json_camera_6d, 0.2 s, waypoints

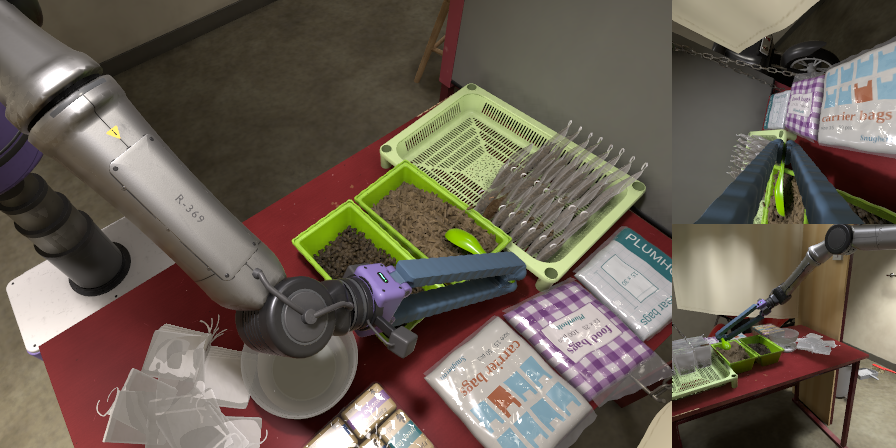R 272 81 749, 80 -5 60, -34 79 52, 1. Camera 774, -7 -55 -83
{"arm": {"position": [0.272, 0.081, 0.749], "rotation": [0.495, 0.614, -0.615, -0.337, 0.788, 0.515], "gripper": 0.001}}

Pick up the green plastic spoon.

{"arm": {"position": [0.271, 0.075, 0.739], "rotation": [0.496, 0.611, -0.618, -0.336, 0.791, 0.512], "gripper": 0.000}}
